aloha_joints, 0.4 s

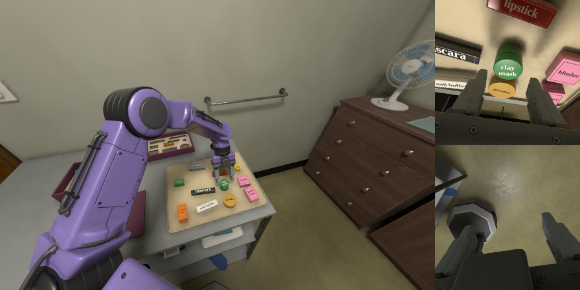R joints 153 -1 -41 78 48 -98 -10, 487 -470 303, 0 0 -100, 0 -100 0, 94. L joints 133 7 12 87 23 -74 -115, 502 161 69, -29 -24 -93, 64 -77 -1, 56. Torso joints 651. Base. Camera 128 34 597, 70 31 -65, 40 -92 0
[2.326, 0.114, 0.206, 1.522, 0.409, -1.300, -2.013, 0.60, 2.663, -0.013, -0.711, 1.358, 0.839, -1.709, -0.177, 1.00, 0.651, 0.000, 0.000, 0.000]

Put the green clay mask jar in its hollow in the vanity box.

[2.307, 0.115, 0.206, 1.522, 0.401, -1.274, -2.027, 0.60, 2.663, -0.012, -0.711, 1.357, 0.839, -1.709, -0.176, 1.00, 0.651, 0.000, 0.000, 0.000]
